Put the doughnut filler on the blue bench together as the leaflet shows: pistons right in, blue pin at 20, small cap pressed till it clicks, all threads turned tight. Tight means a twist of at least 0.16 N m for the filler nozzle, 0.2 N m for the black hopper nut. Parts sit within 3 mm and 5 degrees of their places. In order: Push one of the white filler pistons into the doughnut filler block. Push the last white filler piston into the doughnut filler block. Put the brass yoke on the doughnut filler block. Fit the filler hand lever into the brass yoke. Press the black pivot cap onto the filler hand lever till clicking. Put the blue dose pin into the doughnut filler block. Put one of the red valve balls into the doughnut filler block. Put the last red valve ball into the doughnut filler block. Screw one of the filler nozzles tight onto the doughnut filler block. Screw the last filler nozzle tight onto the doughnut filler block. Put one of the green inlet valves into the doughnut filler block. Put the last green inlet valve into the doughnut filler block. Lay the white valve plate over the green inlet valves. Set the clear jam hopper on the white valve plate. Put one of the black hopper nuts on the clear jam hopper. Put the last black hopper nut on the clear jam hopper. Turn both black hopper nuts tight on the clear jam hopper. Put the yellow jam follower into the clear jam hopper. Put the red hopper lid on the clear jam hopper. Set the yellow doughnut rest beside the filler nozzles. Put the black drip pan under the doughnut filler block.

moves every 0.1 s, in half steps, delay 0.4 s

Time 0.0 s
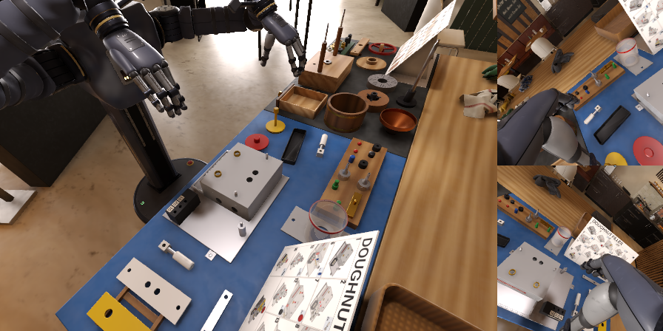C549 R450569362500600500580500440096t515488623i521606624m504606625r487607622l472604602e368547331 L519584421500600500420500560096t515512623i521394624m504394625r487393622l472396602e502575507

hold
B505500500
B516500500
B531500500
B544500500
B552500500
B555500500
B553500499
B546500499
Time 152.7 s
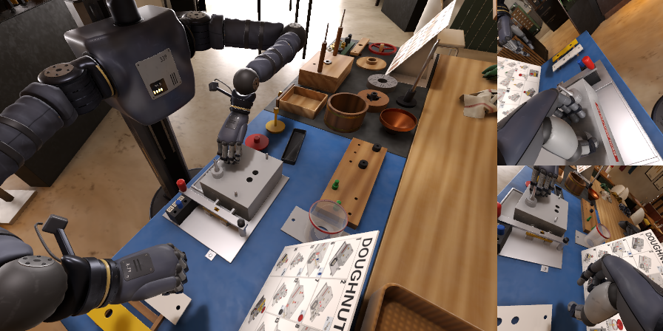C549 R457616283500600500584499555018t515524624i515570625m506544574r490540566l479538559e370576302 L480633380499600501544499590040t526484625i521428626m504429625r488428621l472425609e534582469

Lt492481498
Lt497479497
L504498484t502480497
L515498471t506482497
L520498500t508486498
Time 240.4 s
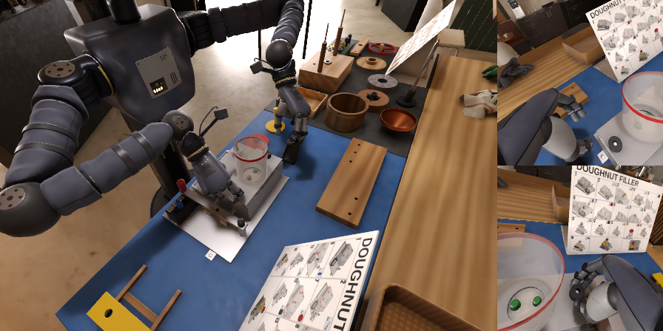C549 R484630343532594514542500409016t506534622i527563626m506566624r489543556l478542551e400586303 L521616380477595478432500573035t515478624i523428625m506428625r490460566l478461560e533564488

R500478502t505496501i498501500r500499506l501499505
R500470500t503499500
R500460500t501500500i499500500r500499505l501500503
R500446500r500500502
R500434500r500500502l500500502e505462497
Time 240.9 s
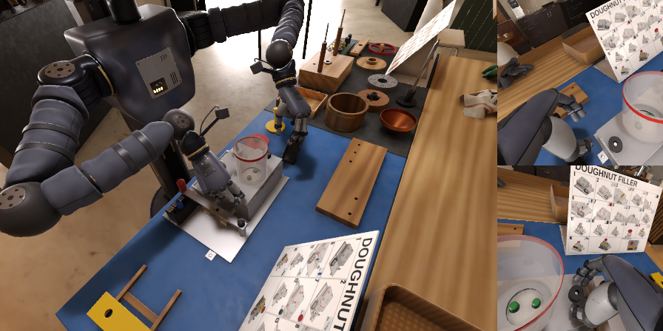C549 R484629343531594514541500409035t512523624i526572626m506573625r490541559l478540554e400585303 L521616380477595478432500573035t515478624i523428625m506428625r490460566l478461560e533564488

R500426502e507456497 Le499492496
R500422502l500500501
R500426500
R500436498
R500448498
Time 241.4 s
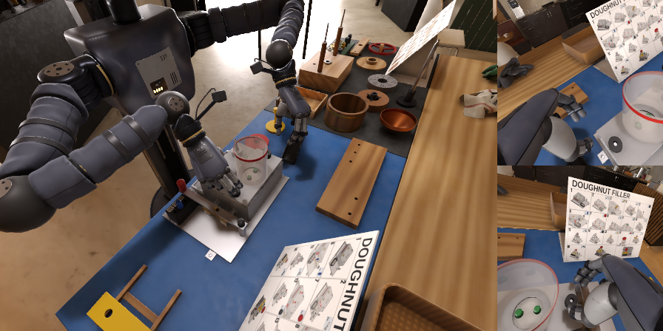C549 R484616343531594514541500409035t514522624i524572626m506572625r490540565l479539558e401579303 L521616380477595478432500573035t515478624i523428625m506428625r490460566l478461560e533564488

R500466500
R500484502
hold
hold
hold
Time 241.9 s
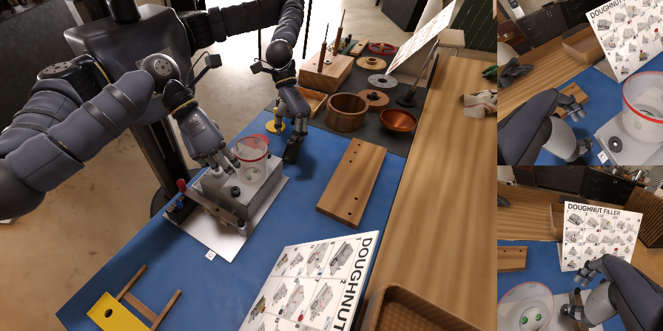C549 R484598343531594514541500409035t514522624i524572626m506572625r490540566l478539559e403570303 L521616380477595478432500573035t515478624i523428625m506428625r490460566l478461560e533563488

B498500507
B494500520
B490500535
R501498506 B487499548
B483499559
L501500504 B481499566
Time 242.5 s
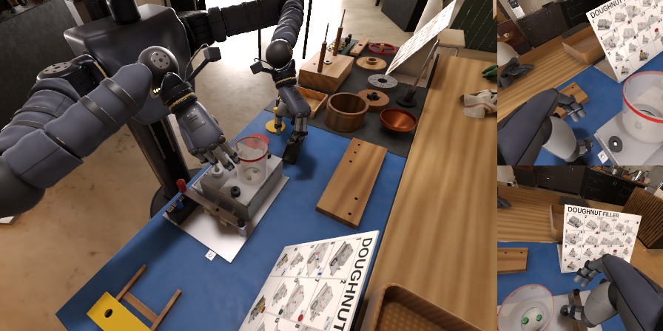C549 R484596343531594514541500409035t514522624i524572626m506572625r490540566l478539559e404569303 L522616381477595478431500573035t515478624i523428625m506428625r490460566l478461560e532563489

B480499569
B480499570
R500500500 B481499566
B483499560
R500500498 B485499550
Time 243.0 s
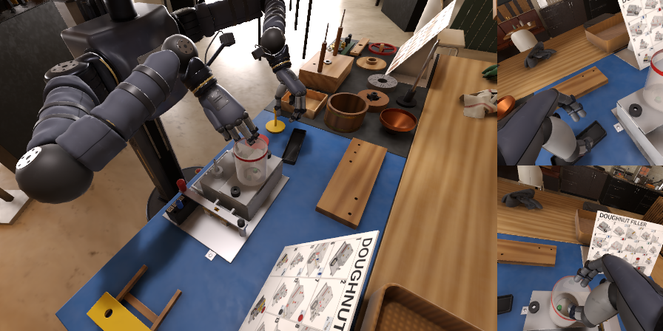C549 R495596365527594520558500419035t514522624i524572626m506572625r490540566l478539559e423569310 L524616409482595474419500558035t515478624i523428625m506428625r490460566l478461560e514563516

B489499538
L499500496 B493500524
R501500496
R501502494 L501500494
hold
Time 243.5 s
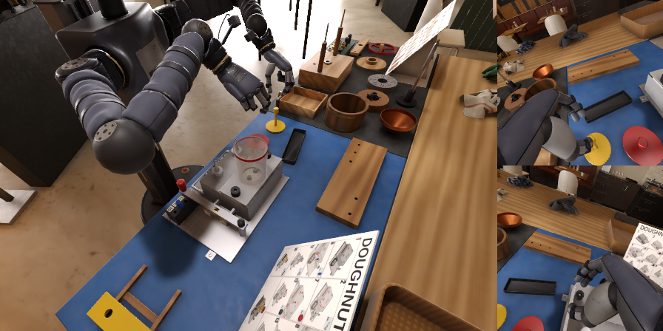C549 R501596394522594526576500435035t514522624i524572626m506572625r490540566l478539559e445569324 L519616444489595470407500537035t515478624i523428625m506428625r490460566l478461560e483563546

hold
L500500502
hold
hold
hold
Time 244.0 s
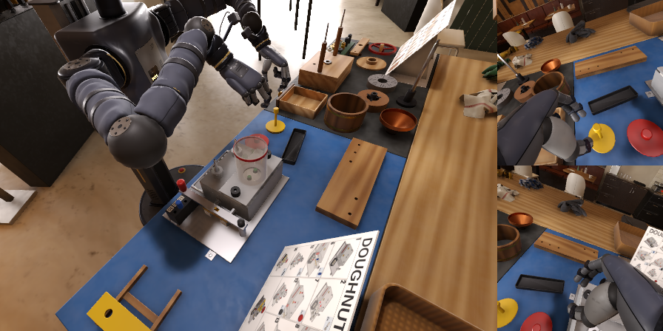C549 R502596398521594527579500438035t514522624i524572626m506572625r490540566l478539559e448569326 L517616448490595470406500533035t515478624i523428625m506428625r490460566l478461560e478563549

L510490494498502500500
R500500502i500499500 L521478490496504501500
R505506513498496502500t501504500i499497500m500498500r500500499 L532468485493508503500
R514516530493490505500t501502500i500498500m500499500r501500500 L541460481493510505500
R522524546488484508500t501504500i500497500m500498500 L552450477490514506500
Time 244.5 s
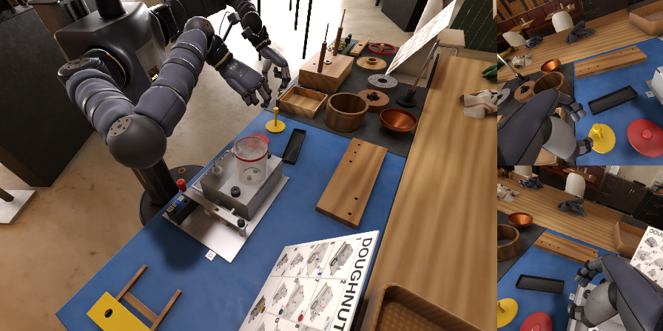C549 R502596398521594527579500438035t514522624i524572626m506572625r490540566l478539559e448569326 L517616448490595470406500533035t515478624i523428625m506428625r490460566l478461560e478563549

R527530561485480511500t500499500i500501500m500500501r500500501 L564440471487516505500
R534538577479472512500i500501500m500501500 L573432467484520507500
R539546589475466513500m500501500e561496583 L575428466484522509500
R544552598471462512500e562496600 L573430467486520509500
R543552602469460511500e556498607 L566436470486518507500
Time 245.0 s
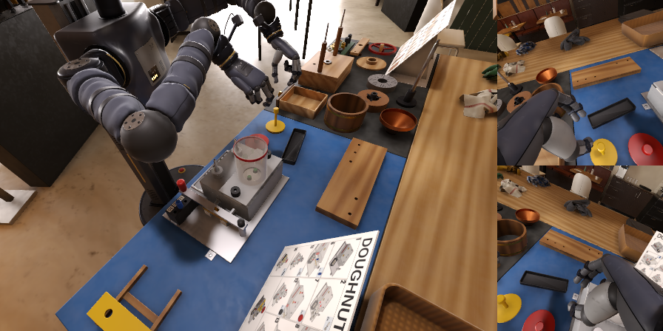C549 R504599404516596523583500444030t515524624i524569626m506570625r491540566l478539559e454569331 L527606444484593466409499541035t515478624i523428625m506428625r490460566l478461560e480561545

R537550592472464508500e543502600 L555446473488514506500
R529546578475470503500e530502587 L544456479493510505500
R520544556482476500500 L535464483495508503500
R512544536485482501500 L525474487496504501500
R507542516492490500500 L512486492
